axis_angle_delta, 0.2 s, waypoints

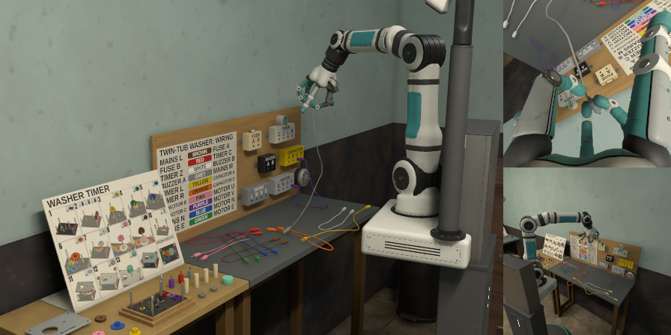R 507 -275 446, 50 -6 -86, 86 -11 50, 19, tips 0 -17 133, 109 -35 133, 11 14 133, -11 14 133, -113 -37 130. Base. Camera -268 1811 721, 42 -88 -22, -90 -43 0

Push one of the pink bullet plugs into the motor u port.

position: -0.1 -3.6 -3.2; rotation: -0.17 0.39 -0.91 1.2; gripper: 0.4; thumb: 0.0 0.1 0.0; index: 0.3 -0.1 -0.3; middle: -1.9 0.0 -0.9; ring: 1.8 -0.3 -1.0; little: 0.0 0.0 0.0
base: 0.0 0.0 0.0
